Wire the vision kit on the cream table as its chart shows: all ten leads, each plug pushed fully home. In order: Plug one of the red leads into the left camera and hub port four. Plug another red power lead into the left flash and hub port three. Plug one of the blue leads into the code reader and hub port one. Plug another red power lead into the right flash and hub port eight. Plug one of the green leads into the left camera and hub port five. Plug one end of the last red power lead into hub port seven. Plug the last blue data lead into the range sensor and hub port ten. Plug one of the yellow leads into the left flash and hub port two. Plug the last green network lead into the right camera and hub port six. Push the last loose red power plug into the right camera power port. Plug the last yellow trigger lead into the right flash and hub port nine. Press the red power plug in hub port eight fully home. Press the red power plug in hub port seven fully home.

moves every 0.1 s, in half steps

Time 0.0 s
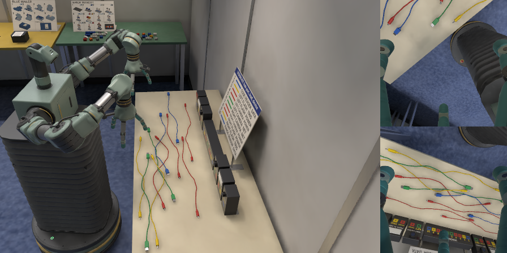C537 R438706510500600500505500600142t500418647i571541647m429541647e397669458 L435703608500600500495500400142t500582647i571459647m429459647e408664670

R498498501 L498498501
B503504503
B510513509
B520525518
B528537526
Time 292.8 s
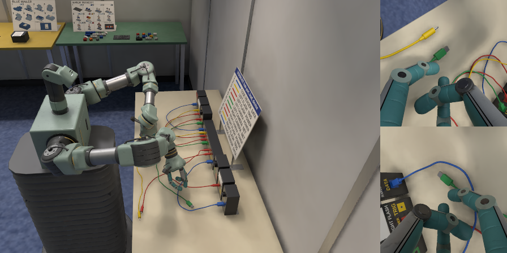C537 R500760483537582456447557563024t500528602i513508646m486508646e464678449 L453760578493582557490442581024t500472602i514492646m486492646e448684609

hold
hold
hold
hold
R503512495494496496500 L498512501506500500500
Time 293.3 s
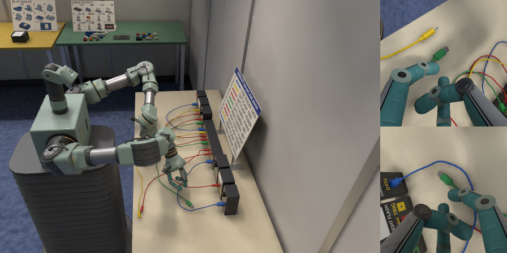C537 R500760484537582456447557562024t500528602i513508646m486508646e464678449 L453760579493582557490442581024t500472602i514492646m486492646e448684609

R510530491491492490500 L498530501513502502500
R515550487485488486500 L497550505520502502500
R517560482484486484500 L498560507522504503500
R517562482487484487500 L497560509520502502500
R514556485493484490500 L495554512
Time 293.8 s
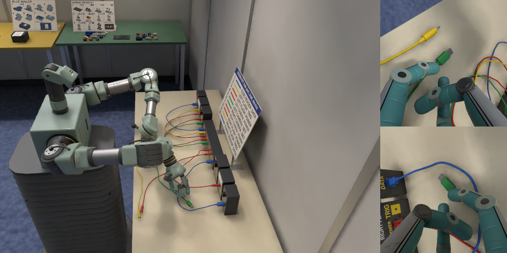C537 R503768481546575453447566554024t500528602i513508646m486508646e466683453 L453768580493575566492434574024t500472602i514492646m486492646e452689602

R509542489496488495500 L495538510
R504530492 L497522509
R503516497500494500500 L498510507
R504508501500494500500 L498504507
R508504506500492500500 L497504505
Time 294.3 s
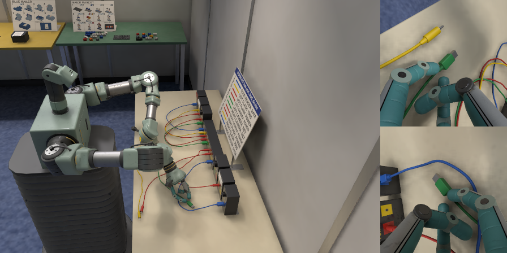C537 R505775480551573455445568549023t500528603i513507646m486508646e467688452 L453774582493573568492432573024t500472602i514492646m486492646e453694601

R512502511500490500500 L497504505
R516500516500488500500i500501501 L497504505
R516500516500488500500i501501501 L497504505
R513498513
Ri500502501
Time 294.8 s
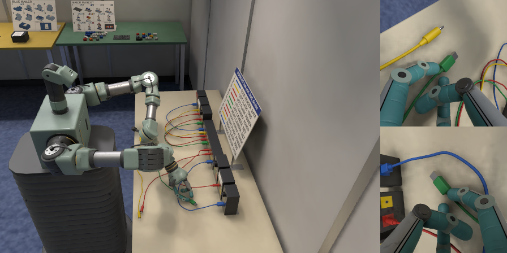C537 R508775482554573458442568545024t500528602i514507647m486508646e468688452 L453775583493573568492432573024t500472602i514492646m486492646e453694602

hold
R498498501i499503501 L498498501
Ri499501500
Ri499500499
Ri499499498
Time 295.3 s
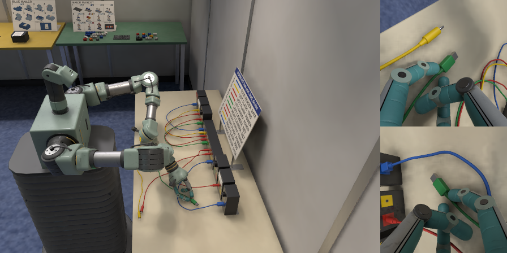C537 R509776483554573459442568545024t500528602i513509647m486508646e468688453 L453775583493573568492432573024t500472602i514492646m486492646e453694602

hold
R501498496500508500500 L497500503
R503500491500518500500i501500500 L498502507500498500500
R505502488500524500500i501500501 L497506511
R507502489500526500500 L498506513
R506504492 L497506511
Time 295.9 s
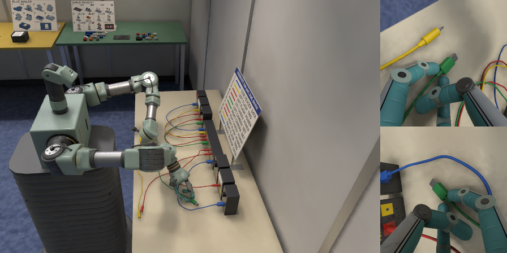C537 R509776481549573453447568551023t500528602i513507646m486507646e468690454 L453776584492573568492432573024t500472602i514492646m486492646e452695603

R504506492 L496506508
R501506496500504500500i501501501m500501501 Li500500501m500499501
Ri502502502m500502502 L497504503i500499502m500498501
Ri503504503m500504503 Li501497503m499495502
Ri504506503m499506503 Li502494504m499493503
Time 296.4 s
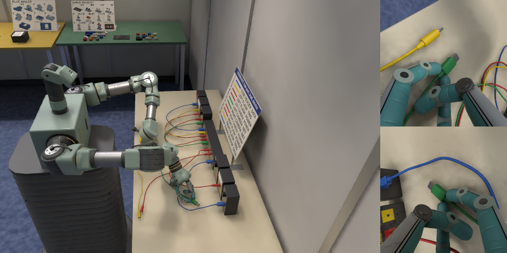C537 R510776480547573451449568553021t500528603i512506646m488506646e468691455 L453776585492573568492432573021t500472602i512495646m487495646e452696604

Ri505508503m498509503 Li503492504m498491503
Lt500500499i505489503m498489503
hold
hold
Li483509489m517510489
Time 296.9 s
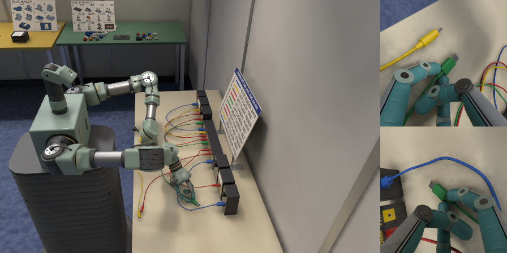C537 R510776480547573451450568553022t500528603i513507647m489507647e468691455 L453776585492573568491432572021t500472601i512493647m488493647e452695604

Lt500500501i482510489m517510489
Lm515510490
Li488503494m512503494
Li489499495m513500494
hold
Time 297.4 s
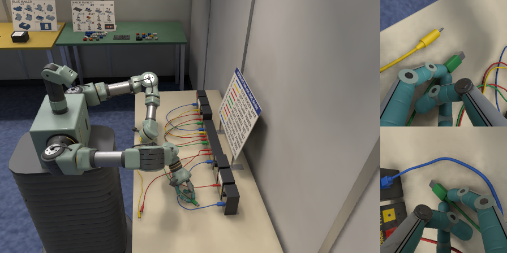C537 R510776480547573451450568553022t500528602i513507647m489507647e468690455 L452777585492573568492432573012t500472602i507500643m493500643e452696604

R497506497
hold
hold
hold
Ri483491490m516490489
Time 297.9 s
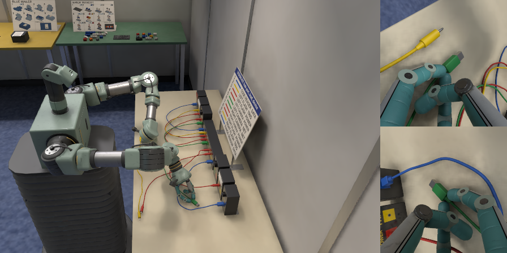C537 R510776480547573451450568553022t500528603i513507647m489507647e468690455 L452777585492573568492432573012t500472602i507499644m493499643e452696604

Rm517490489
Rt500500499m515490490
Ri488497495m512497494
Ri491500497m510500495
Rt500500501
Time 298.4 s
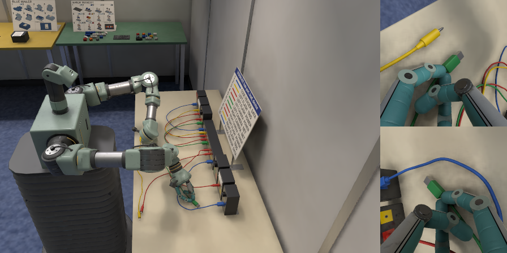C537 R510777480547573451449568553012t500528602i507501644m494500643e468691455 L453777585492573568492432573012t500472603i507499644m493499643e452696604

hold
hold
hold
hold
hold
Li510494501m490494501
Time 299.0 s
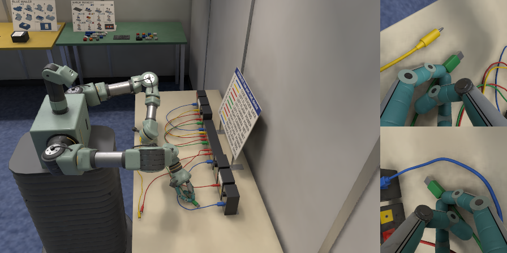C537 R510777480547573451449568553012t500528603i507501644m494501644e468691455 L453777585492573568492432573012t500472602i507499644m493499643e452696604

Li509495499m491495499
hold
Li508496501m492495501
Li502498503m498498503
Lt500500499i499499504m501499504
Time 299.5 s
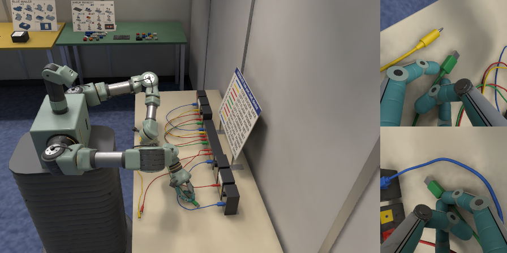C537 R510777480547573451449568553012t500528603i507501644m494501644e468691455 L453777585492573568492432573025t500472602i516494644m484494644e452696604

Lt500500498i493500502m507501502
Li492500501m508500501
Li493497502m507498502
Lt500500501i498495502m503496502
Li503493502m497494502
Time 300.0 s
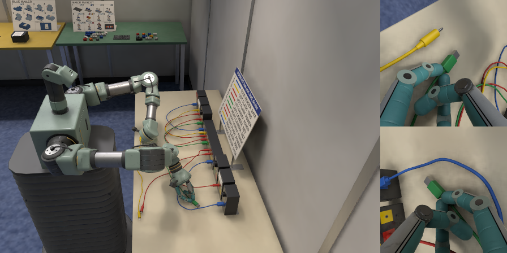C537 R510777480547573451449568553012t500528603i507501644m494501644e468691455 L453777585492573568492432573017t500472601i509495646m491496646e452696604

hold
hold
hold
L498504501
hold
L498506501
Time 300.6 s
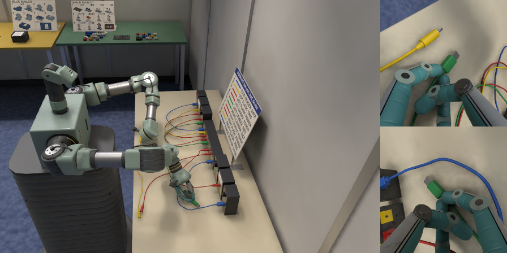C537 R510777480547573451449568553012t500528603i507501644m494501644e468691455 L453777585492573568492432572018t500472602i510495645m490495646e452696604

hold
hold
hold
Li483509489m517508489
Lt500500501
Li484508490
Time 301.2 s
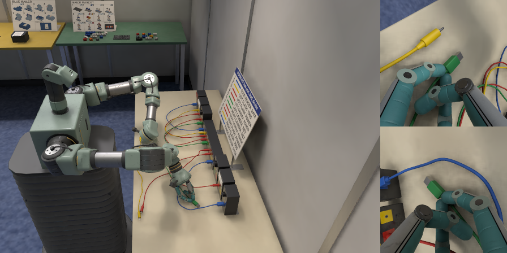C537 R510777480547573451449568553012t500528603i507501644m494501643e468691455 L453777585492573568492432573014t500472602i508499644m492499644e452696604

L498498501i486503492m514503492
Li486501493m514500493
Lt500500498
hold
hold
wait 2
